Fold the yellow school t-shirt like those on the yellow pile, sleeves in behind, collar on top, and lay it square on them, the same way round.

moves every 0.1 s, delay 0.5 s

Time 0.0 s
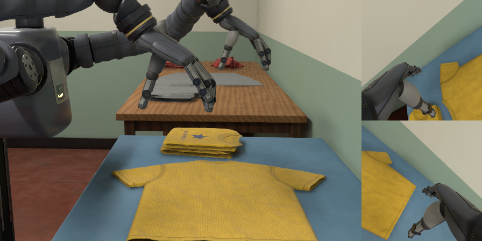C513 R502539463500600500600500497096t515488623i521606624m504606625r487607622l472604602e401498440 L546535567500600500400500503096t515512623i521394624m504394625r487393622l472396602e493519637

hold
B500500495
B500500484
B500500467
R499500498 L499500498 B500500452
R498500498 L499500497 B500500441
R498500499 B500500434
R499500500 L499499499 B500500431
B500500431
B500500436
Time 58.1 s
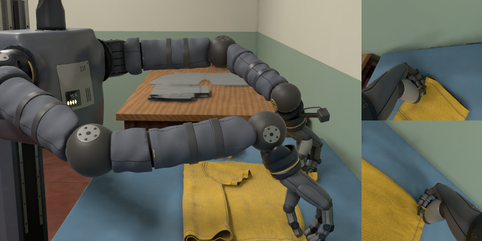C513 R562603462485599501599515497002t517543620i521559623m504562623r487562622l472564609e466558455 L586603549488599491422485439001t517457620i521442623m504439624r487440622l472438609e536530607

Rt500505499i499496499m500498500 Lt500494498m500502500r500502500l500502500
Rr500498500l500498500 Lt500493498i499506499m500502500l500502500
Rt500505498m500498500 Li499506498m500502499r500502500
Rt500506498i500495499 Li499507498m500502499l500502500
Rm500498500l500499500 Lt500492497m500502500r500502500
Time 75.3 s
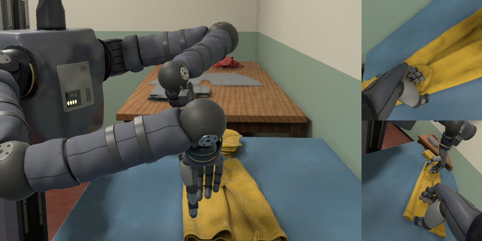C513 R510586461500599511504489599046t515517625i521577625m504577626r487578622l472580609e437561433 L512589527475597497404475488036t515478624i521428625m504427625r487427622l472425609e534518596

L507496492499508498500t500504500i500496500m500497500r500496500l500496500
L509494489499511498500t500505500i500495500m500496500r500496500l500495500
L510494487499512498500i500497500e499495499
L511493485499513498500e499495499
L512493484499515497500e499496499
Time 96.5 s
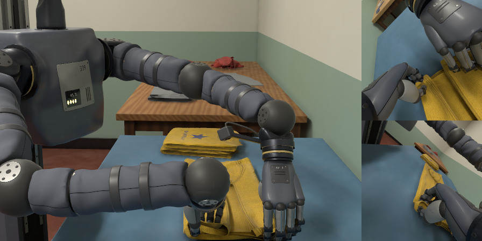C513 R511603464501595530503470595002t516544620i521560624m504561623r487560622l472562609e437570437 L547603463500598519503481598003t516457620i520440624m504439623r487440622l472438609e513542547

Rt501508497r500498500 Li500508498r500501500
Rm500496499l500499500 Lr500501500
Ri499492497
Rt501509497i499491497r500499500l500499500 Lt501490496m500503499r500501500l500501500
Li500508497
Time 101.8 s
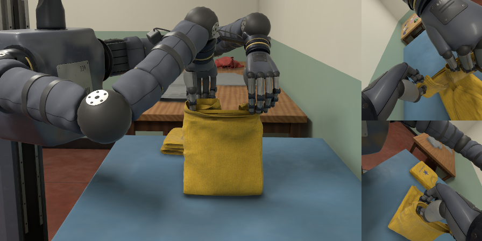C513 R512556531500600495503505600000t516544622i521559625m503559624r487554622l473556609e470544456 L547556530499600491503509600001t516456621i521440625m504441624r487444622l472443609e530525633

hold
hold
R500503510498500500500e504495505 L500503510499500500500
R500506521497500500500 L500506521497500500500
R500508528497500500500 L500508528496500500500
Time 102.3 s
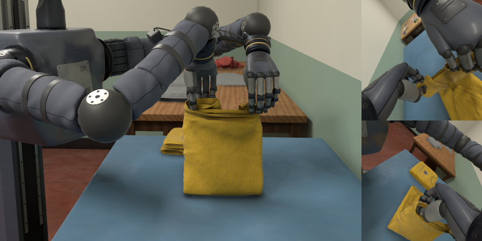C513 R512556532500600495503505600000t516544622i521559625m503559624r487554622l473556609e471544456 L548556530499600491503509600001t516456621i521440625m504441624r487444622l472443609e530525634

R500509530497500500500 L500509530496500500500
R500511528496500500500 L500511528496501500500e484508528
R499512526496500500500 L500513527496501500500e483508527
R499514526497500500500 L499515526497500501500e482508526
R499516525497500500500 L499516525497500501500
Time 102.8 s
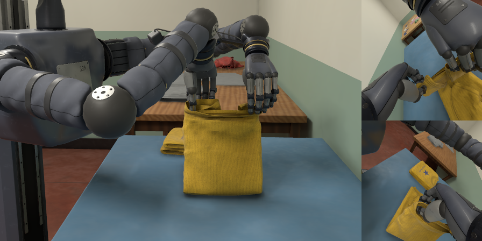C513 R512559541499600491503509600000t516544622i521559625m503559624r487554622l473556609e474542461 L548558539500599486503514599001t516456621i521440625m504441624r487444622l472443609e527528641

R500517523497500500500e507495516 L500517523497500500500
R500518522497500499500e506487513 L500518522496500500500
R499519520497500499500e505488512 L500520520496500500500
R499520519497500500500e505490514 L500521519496500500500
R500521517497500500500e504489512 L500522517497500500500
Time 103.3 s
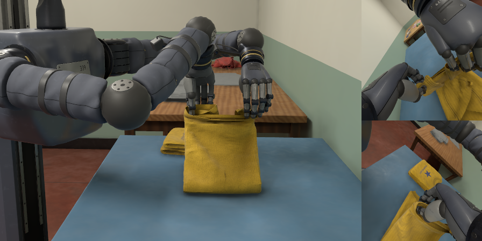C513 R512566555499599484503516599000t516544622i521559625m503559624r487554622l473556609e479542472 L548566553499598480503520598001t516456621i521440625m504441624r487444622l472443609e517533656

R500522515497500500500 L500523516497500500500
R499523513497500500500 L499523513496500501500
R499525512497500500500 L500525512496500500500
R499532511496500500500 L500532511495500500500
R500536509495500500500 L500537510494500500500
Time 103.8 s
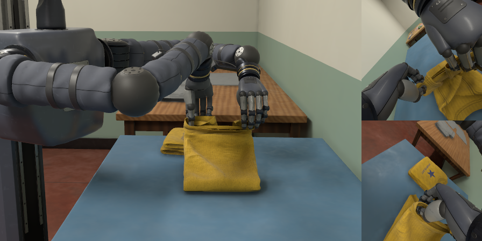C513 R512576564499598479503521598000t516543622i521559625m503559624r487554622l473556609e482536480 L548576563499596473503527596001t516456621i521440625m504441624r487444622l472443609e509536665

R499530506496500500500 L500530506496500500500e499501501
R499518503 L499519502498500500500e501499499
R499508500499500499500 L499508499e500501500
hold
L500500500
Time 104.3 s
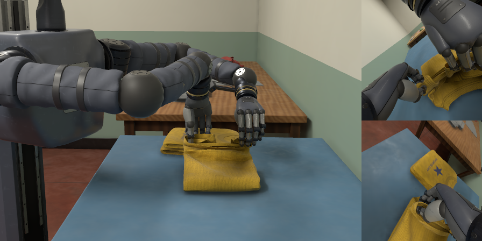C513 R512592570498596471503529596000t516543622i521559625m503559624r487554622l473556609e484541488 L548592569498593465503535593000t516456621i521440625m504441625r487444622l472443609e504540669

hold
hold
hold
R500500499 L499499499
R500500499 L499499498
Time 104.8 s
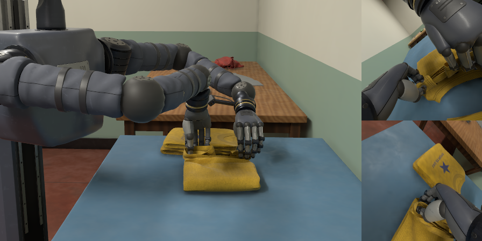C513 R512597571499595469503531595000t516543622i521559625m503559624r487554622l473556609e484543490 L548597570498593463503537593000t516456621i521440625m504441624r487444622l472443609e504540668

hold
hold
hold
hold
R500500499
hold
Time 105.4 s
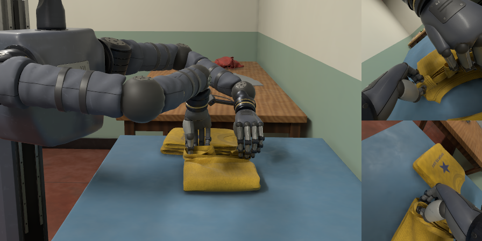C513 R512597570499595469503531595000t516543622i521559625m503559624r487554622l473556609e484543489 L547597569498593463503537593000t516456621i521440625m504441624r487444622l472443609e504540668

hold
R499499497 L500500496
R499499494 L500499493499500500500
R500499493 L500498492
R500499494t501512495 L500499494
R500498497501500500500t500507497i500493497m501497499r500501500l500502500 L500499497501500500500t500495498i500507498m500502499r500499500l500498500
R500498500503500500500t499496501i500499499m501501500r500506500l499506500 L500499499503500500500t499506502i500501500m500498500r500494500l500494500
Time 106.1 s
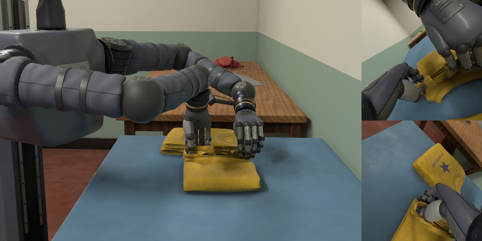C513 R512597570499595469503531595000t516543622i521559625m503559624r487554622l473556609e484543489 L547597568498593463503537593000t516456621i521440625m504441624r487444622l472443609e505540668

R500499501505500500500t499488502i500504500m500504501r500509500l499509500 L499498500505500500500t499513503i500496501m500495501r500491500l500492500
R500499502507500500500t499487503m500504501l500507500 L499498500506500500500t499514503i500495501m500495501l500493500
R500499502508500500500t499487502i500508501m500506501r500507500l500507500 L500498501508500499500t499514502i500492501m500494501r500493500l500493500
R500499503509500500500t500494500i500504500m500504500r500503500l501504500 L500499502509500499500t499506500i500497500m500497500r500497500l500497500
R499498504509500500500t500495500i500505500m500505500r500505500l500505500 L500499502509500500500t500505500i500495500m500495500r500495500l500495500
